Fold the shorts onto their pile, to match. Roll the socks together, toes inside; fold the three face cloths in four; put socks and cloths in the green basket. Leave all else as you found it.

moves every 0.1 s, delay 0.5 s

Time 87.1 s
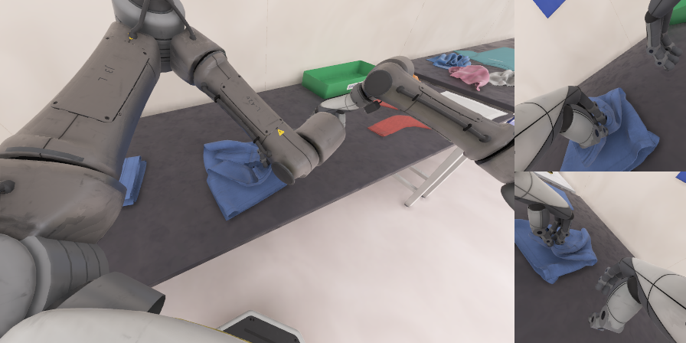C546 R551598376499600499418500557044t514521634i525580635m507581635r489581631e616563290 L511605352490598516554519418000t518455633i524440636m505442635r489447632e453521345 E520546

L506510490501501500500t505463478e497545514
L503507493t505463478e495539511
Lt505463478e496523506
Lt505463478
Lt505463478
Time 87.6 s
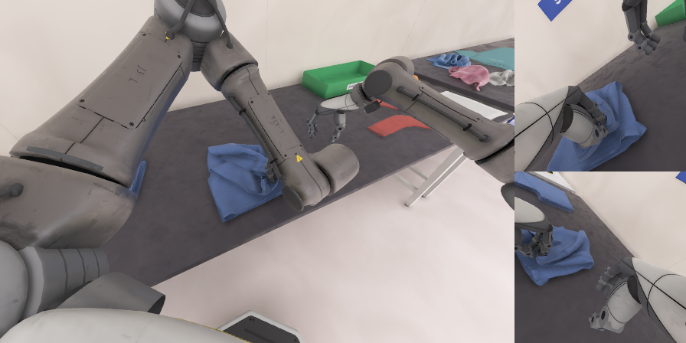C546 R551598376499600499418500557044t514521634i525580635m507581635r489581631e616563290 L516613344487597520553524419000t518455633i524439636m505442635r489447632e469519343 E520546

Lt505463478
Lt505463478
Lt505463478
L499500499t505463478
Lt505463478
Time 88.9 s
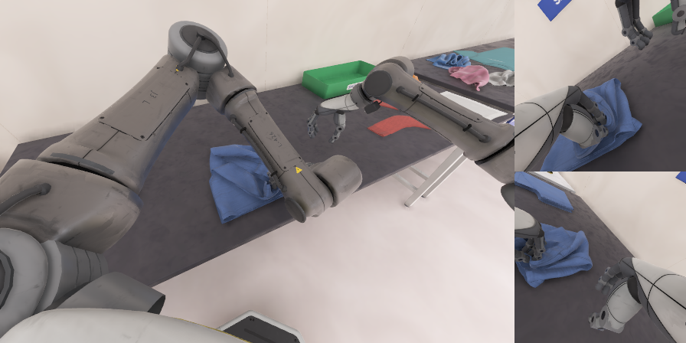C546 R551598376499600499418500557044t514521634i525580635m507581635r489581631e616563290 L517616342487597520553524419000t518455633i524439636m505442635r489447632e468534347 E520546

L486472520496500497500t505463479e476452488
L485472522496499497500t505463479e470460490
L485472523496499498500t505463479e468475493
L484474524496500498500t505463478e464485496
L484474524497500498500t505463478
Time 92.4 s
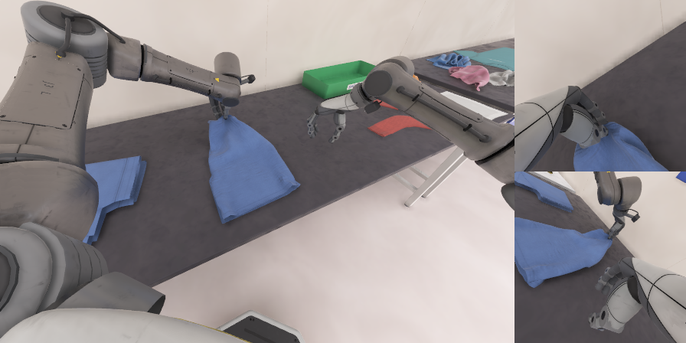C546 R551598376499600499418500557044t514521634i525580635m507581635r489581631e617563290 L464608425500600499556500417000t518454633i524440636m505442635r489447632e417528342 E520546

L500499499t505463479
L500499499t505463478
Lt504466481i496523489m501511494r500499500
L501499499t500488494i499505497m501495499r499486502
L501500499t495520501i500480500m501479501r500473502
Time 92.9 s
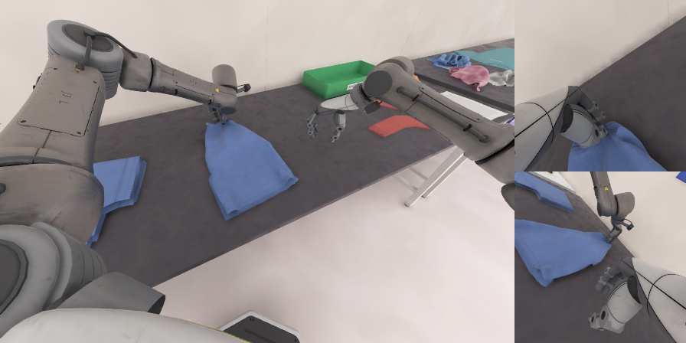C546 R551598376499600499418500557044t514521634i525580635m507581635r489581631e617563289 L460616430500600500556500417000t518454633i524439636m505442635r489447632e418534344 E520546

Lt494537501i499469500m500466500r500463500
Lt493543501i499471500m500468500r500474498
L500499499t496526500i499481499m500482499
Lt499508499i500493499m500495499r500494499
L500497498t500499500i500498500m500501500
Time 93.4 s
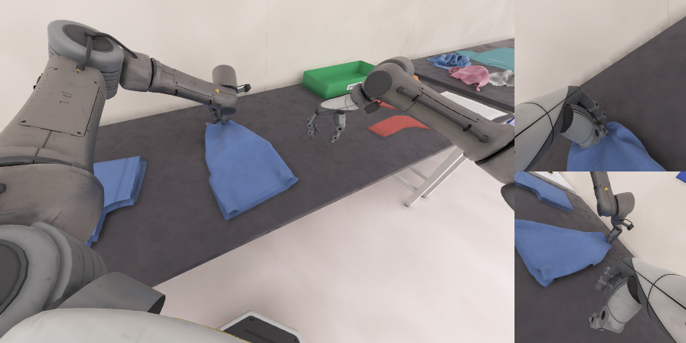C546 R551598376499600499418500557044t514521634i525580635m507581635r489581631e617563290 L460616430500600500556500417000t518454632i526438636m506438635r489439633e418534344 E520546

L500495498
L500493498
L501490498
L502484497
L502479496
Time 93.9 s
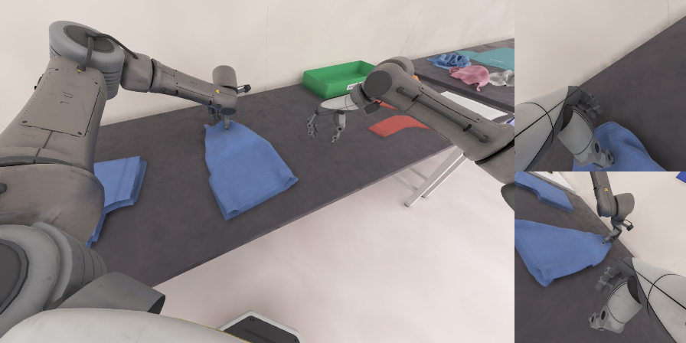C546 R551598376499600499418500557044t514521634i525580635m507581635r489581631e617563290 L460617430500600500556500417071t511493634i525406635m506405635r489407632e419534344 E520546

L502476496
L501479496
L501487498
hold
hold
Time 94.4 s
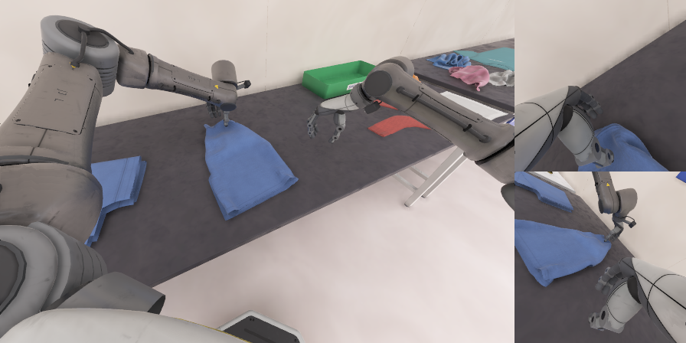C546 R551598376499600499418500557044t514521634i525580635m507581635r489581631e617563289 L460612430500600500556500417069t512492634i525406636m506406635r489406632e418532343 E520546

hold
hold
hold
L501498497
hold
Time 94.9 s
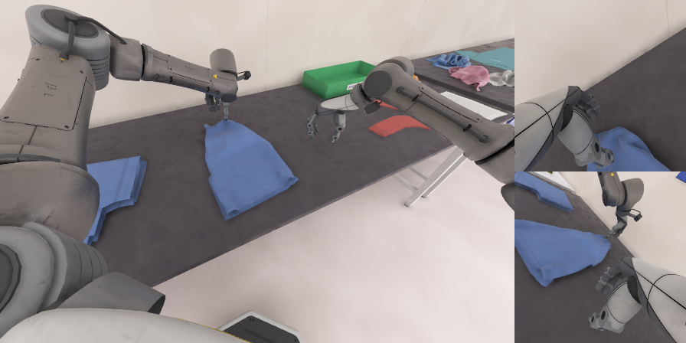C546 R551598376499600499418500557044t514521634i525580635m507581635r489581631e617563290 L461605429500600500556500417069t512492634i525406636m506406635r489406632e417529342 E520546

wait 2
R503499493501505500500t499497500i500504500m500504500r500504500 L501495491500502500500
R505500487501510500500t499493500i500507500m500507500r500507500 L502492481500505500500e491491494
R507500480500514500500t498490500i500510500m500510500r500510500 L504488472500508500500
R509500478500516500500t498490500i500510500m500510500r500510500 L506486468500510500500
R509501478500517500500 L509487466500511499500
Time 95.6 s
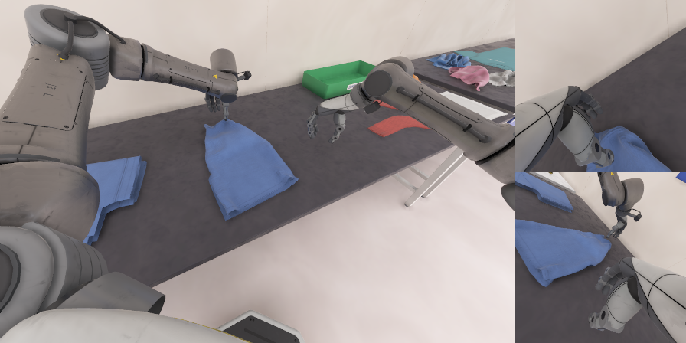C546 R551598376499600499418500557044t514521634i525580635m507581635r489581631e617563290 L461605429500600500556500417069t512492634i525406636m506406635r489406632e416528342 E520546

R508501479500517500500r500503500 L511489467499512499500
R508501481500518500500 L513491467499511500500
R508501482500518500500 L514493467499511500500
R508501484500516500500 L516495466499512500500e492494493
R507501485500513500500 L517497466499513500500e495495495
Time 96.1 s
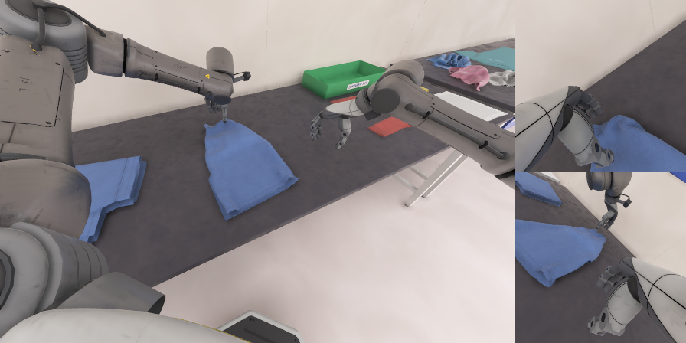C546 R554598370500600500430500571063t512511634i525590635m507590635r489591631e624564283 L462602419500600501547501412069t512492634i525406636m506406635r489406632e409524338 E520546

R506500487500511500500 L520499467500514500500e497497497
R507501488500510500500 L522499469500515500500
R507501488500510500500 L525500470499515500500
R508501489500510499500 L529500470499515499500
R508501490500509499500e504499495 L533500470500516499500
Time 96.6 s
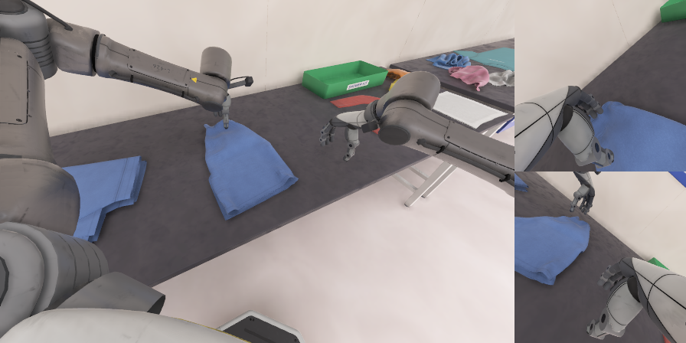C546 R558599361500600501455499589069t512508634i525594635m507594635r489594631e630567276 L469598403500600500528500404069t512492634i525406636m506406635r489406632e401520333 E520546

R508502490499509500500 L535500471500516500500e514497507
R509501491499509500500 L538501473499515500500
R509501492500510500500 L540501474499515500500
R509501494500510500500 L543503473500515499500
R508501495500509500500 L544503474500515499500e530503514
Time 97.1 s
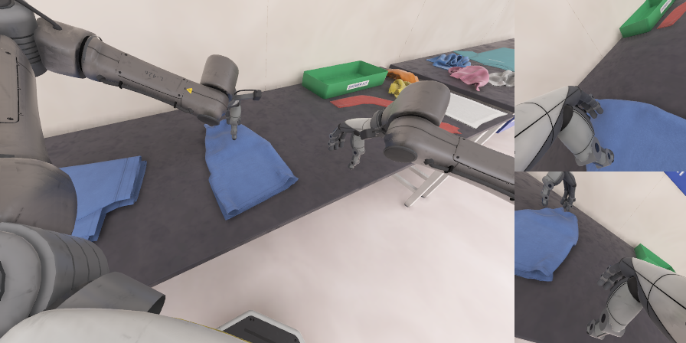C546 R561600355500600501473499596069t512508634i525594635m507594635r489594631e633568272 L481598387500600500502500400069t512492634i525406636m506406635r489406632e400519332 E520546

R508501496500508500500 L543504476500514500500e532500513
R507501497500508500500 L540503479500513500500e531500511
R505501498500506500500 L532503484500510499500
R502500498500504500500 L523502489500507499500
L512501493
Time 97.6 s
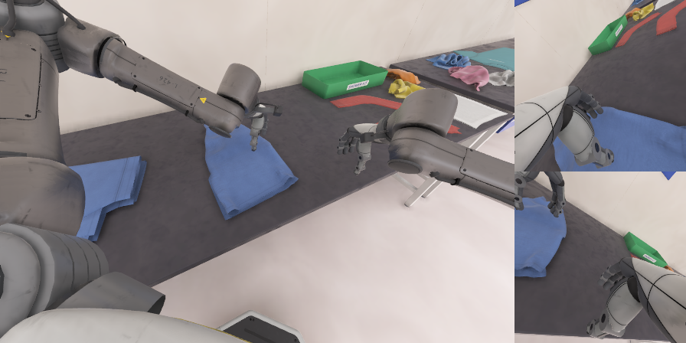C546 R566601351500600501490499600069t512508634i525594635m507594635r489594631e635569269 L501599373500600500474500403069t512492634i525406636m506406635r489406632e410519337 E520546

R500499499500501499500
hold
hold
hold
hold
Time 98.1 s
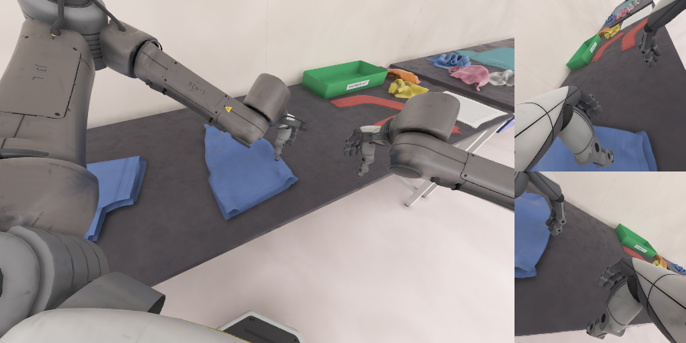C546 R569601350500600501502499600069t512508634i525594635m507594635r489594631e636569268 L520601364500600500455500411069t512492634i525406636m506406635r489406632e423519342 E520546

R499499499 L499500500
R498499499
hold
hold
hold
B500498503
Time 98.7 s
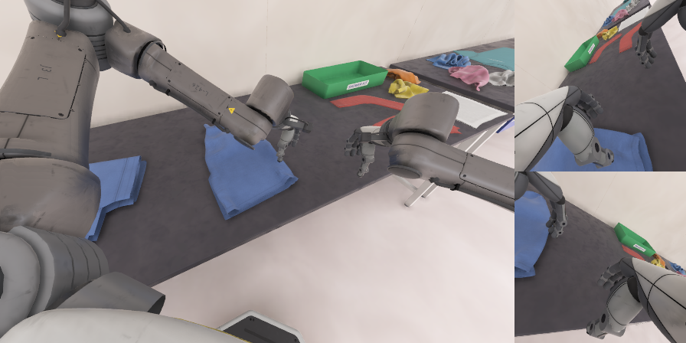C546 R569601350500600500503499600069t512508634i525594635m507594635r489594631e636569268 L521601363500600500454500411069t512492634i525406636m506406635r489406632e424520342 E520546

B500493510
B499486522
B499479534
B499472546
B500465555
B500460564
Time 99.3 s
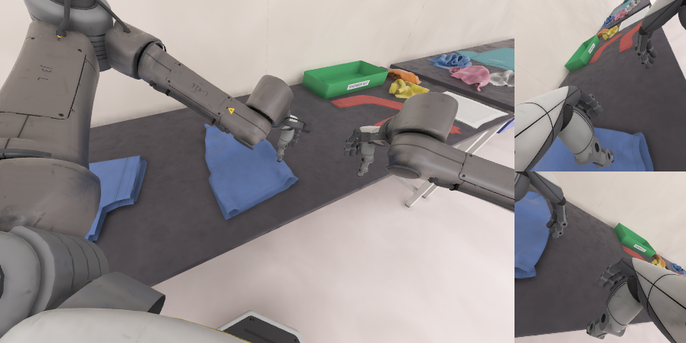C546 R569601350500600501503499600069t512508634i525594635m507594635r489594631e636569268 L521601364500600500454500411069t512492634i525406636m506406635r489406632e424520342 E520546

B500456571
B500452577
R500499499 B500450580
L500499499 B500449582
B500450581
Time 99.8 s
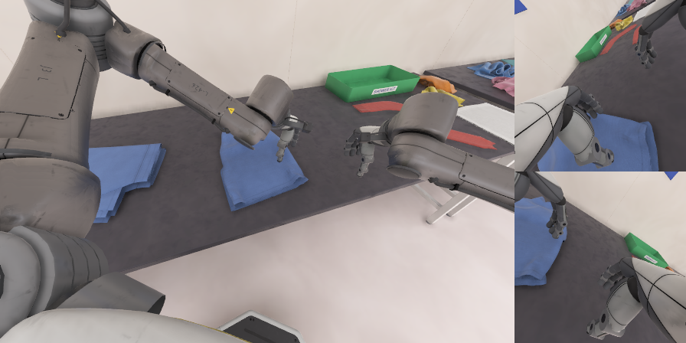C546 R569601350501600500503499600069t512508634i525594635m507594635r489594631e635569266 L521601364501600500454500411069t512492634i525406636m506406635r489406632e425520345 E520546

B500451579
B500453575
B500457569
B500461562
B500467553
